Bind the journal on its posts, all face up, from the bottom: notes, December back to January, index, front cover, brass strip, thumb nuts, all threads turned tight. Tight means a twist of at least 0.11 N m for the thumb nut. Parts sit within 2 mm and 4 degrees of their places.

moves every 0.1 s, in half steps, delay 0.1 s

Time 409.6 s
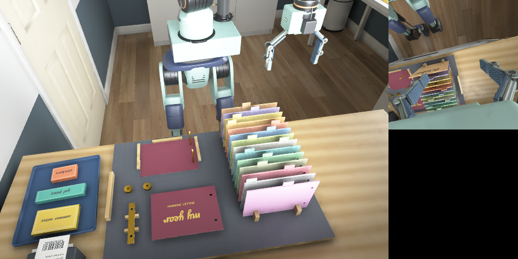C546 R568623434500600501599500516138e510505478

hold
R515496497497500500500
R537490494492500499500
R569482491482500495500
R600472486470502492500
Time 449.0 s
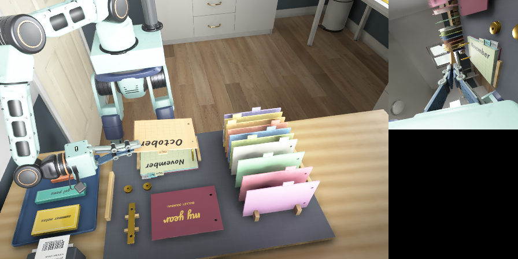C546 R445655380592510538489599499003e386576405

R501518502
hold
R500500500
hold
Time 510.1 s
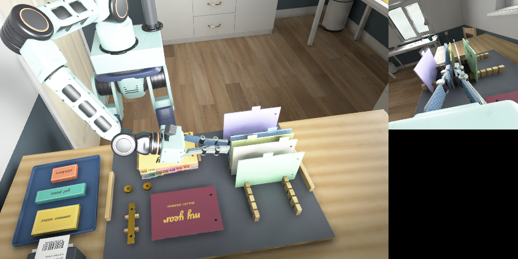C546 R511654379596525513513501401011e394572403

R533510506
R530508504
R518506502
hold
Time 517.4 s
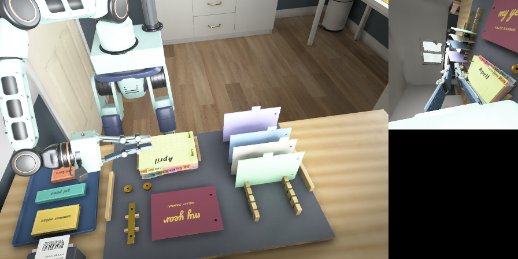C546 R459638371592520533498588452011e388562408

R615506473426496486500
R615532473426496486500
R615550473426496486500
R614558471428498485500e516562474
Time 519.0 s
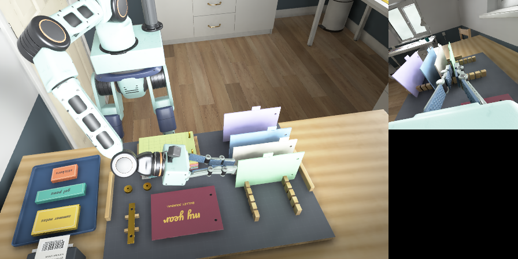C546 R515655361596526513513501401011e404577400

R530508504500500500500
R517504503
R506502501
hold
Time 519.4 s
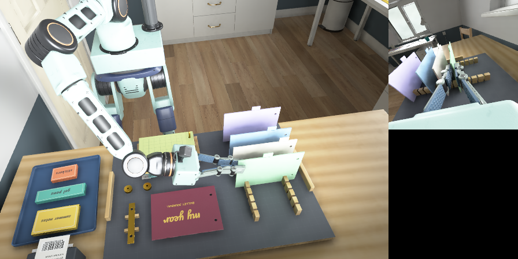C546 R520656362596526513514501401011e408579399

R500500500500500500489
hold
hold
hold
hold
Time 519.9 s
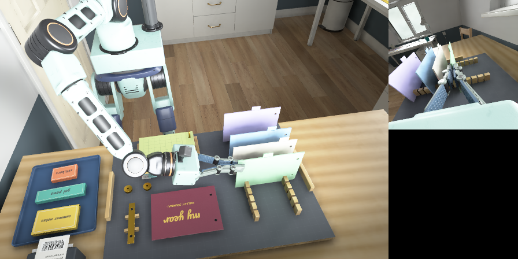C546 R520656362596526513514501401003e408579399

hold
R500474500
R494444499
R479412498
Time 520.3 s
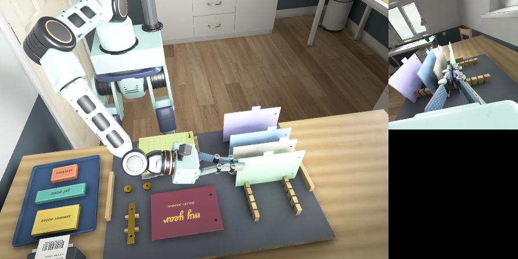C546 R520653362596526513513501401003e407578399

R458400493
R424416490
R395442486
R380464482
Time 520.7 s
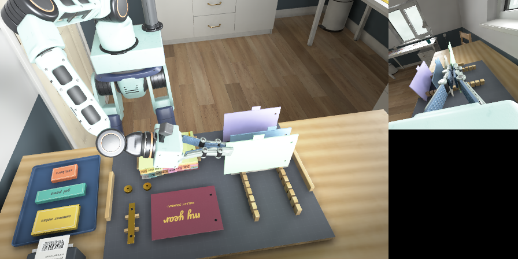C546 R508634360595527513513500401003e401561404

R374478484
R372492482
R375500485504500499500
R390510497520500503500
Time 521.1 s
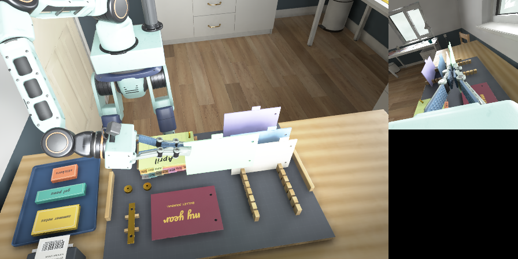C546 R481630357596526513513501401003e389556410

R412518511536502506500e475514506
R440526523550502509500
R457528530559504510500
R468528535561504511500
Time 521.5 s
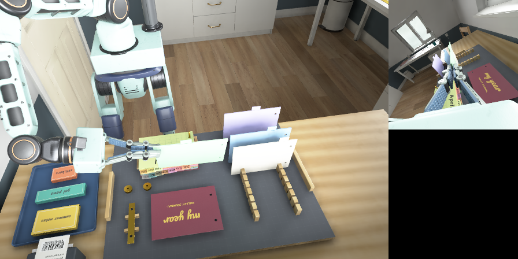C546 R464634360595527519511530405003e383558412

R468526535561502511500
R467526533561502511500
R470526533560504512500
R470526533559504510500
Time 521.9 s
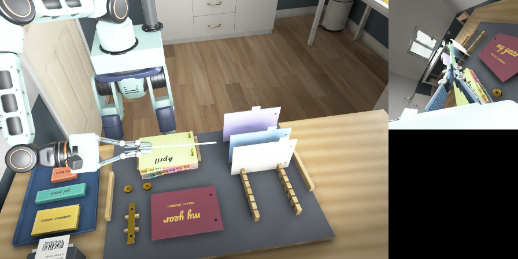C546 R457639367593524528504570428003e385561410

R469524532559502510500
R469524532560502512500
R470526533560504512500
R469526532559504510500
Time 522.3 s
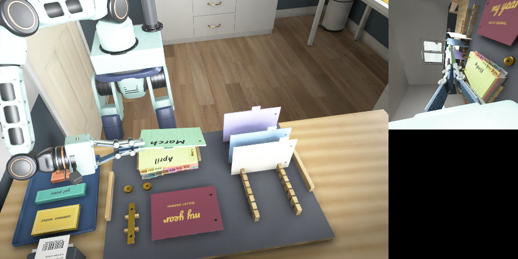C546 R450645374592517535496594465003e385566408

R470530531556502510500
R481544521536502506500
R491556511520502503500
R497550502
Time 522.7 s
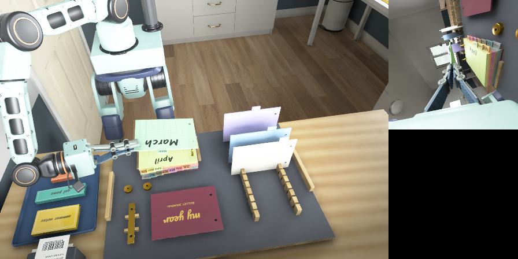C546 R445653379592511538489599498003e385574406

R500536500
R501518502
hold
hold
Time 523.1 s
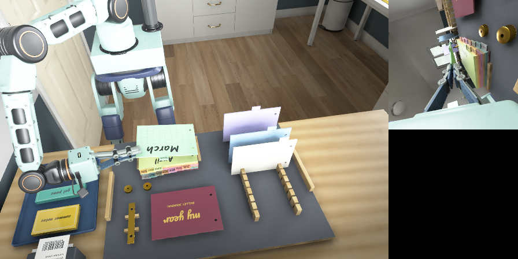C546 R445659380592510538489599500003e385581405

hold
hold
R497502500500498500500
R496506498
R496510498500498497500
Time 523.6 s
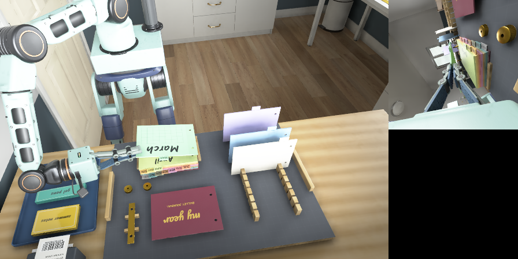C546 R445659380592511538489599500003e385581405

R500510500
R500510500
R501512502
R500512500
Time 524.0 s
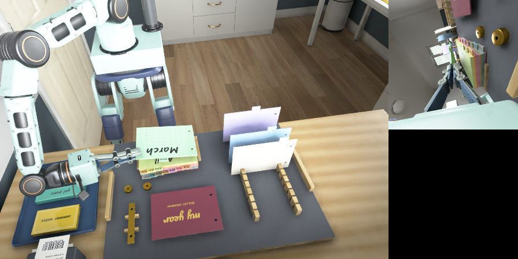C546 R444662379592510539490599500003e385584404

R500510500
R500510500
R500510500
hold
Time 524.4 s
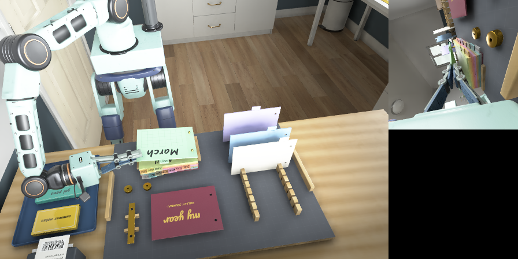C546 R444664379592510539490599500003e385587404

hold
hold
R500508500500500500510
R500514500500500500505
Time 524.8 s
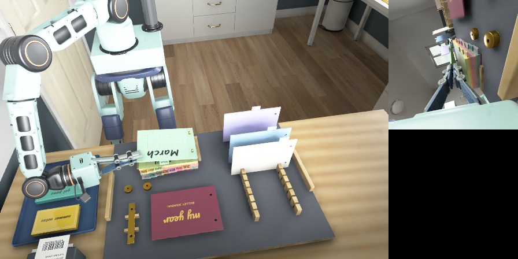C546 R444665379592510539490599499003e385587404

R500512500
R497504500
R480498492
R462490485
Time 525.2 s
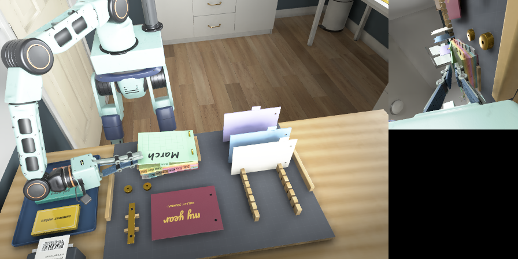C546 R444667379592510539490599499011e385589404

R465458485498500501500
R483422493492500499500e484430512
R524406513472498495500e488390518
R563408531453496492500
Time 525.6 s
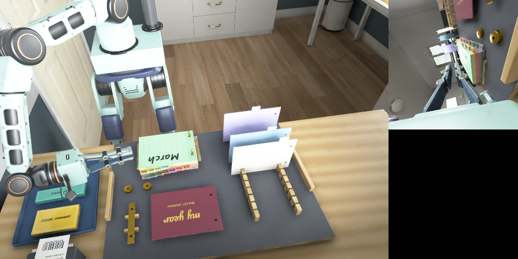C546 R439655377592511538490599494011e383583406

R589414543441496490500
R594424546435496487500
R601448549429496486500
R604476551426496486500
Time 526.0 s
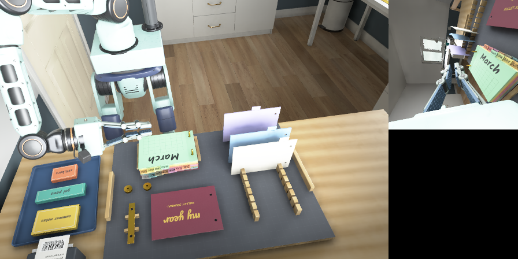C546 R457638386592520533498587451011e384555413

R606508553426496486500
R603532550428496485500e488506504
R604548551426494486500e476540490
R604556551428496487500e473564480
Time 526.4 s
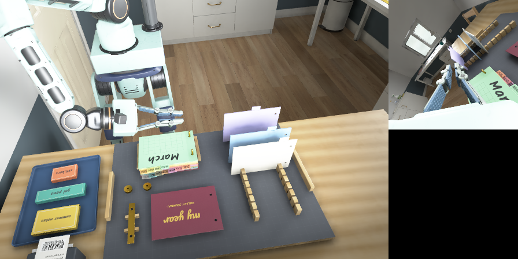C546 R480641397594526523508549413011e384548417

R602556548432496487500e475590471
R595552541443496489500e470608472
R576538528464500494500e482592478
R555524515483502497500
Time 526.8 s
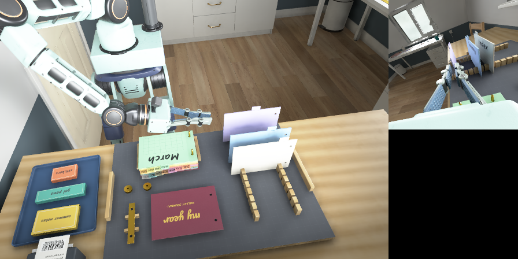C546 R501652407596526514513506401011e378565411

R532512507
hold
hold
R499502498500500500500
hold
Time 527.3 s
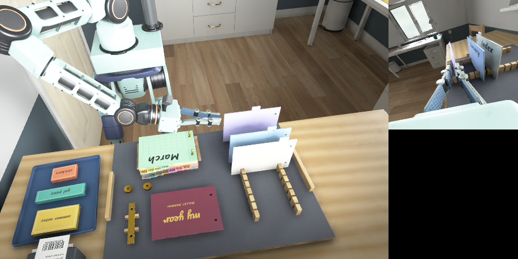C546 R507654409596526513513501401011e378574409

R503500500
R517502503
R531508505498498501500
R538510505
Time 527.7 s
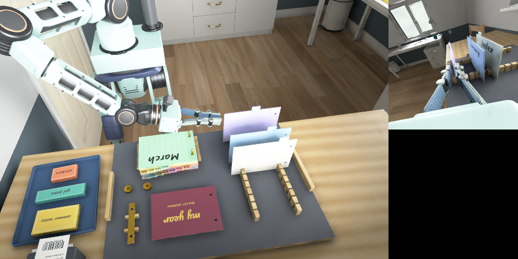C546 R508654409596525513513501401011e379575408

R533508506
R520506503
hold
hold
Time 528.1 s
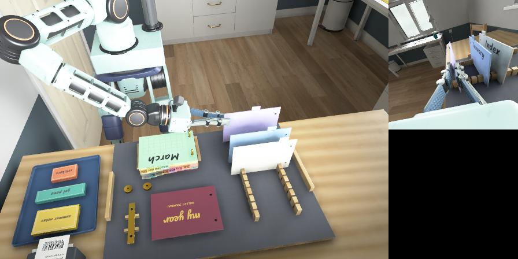C546 R515656410596526514514500401011e383579406

R499498498500500500489
hold
R500500500
hold
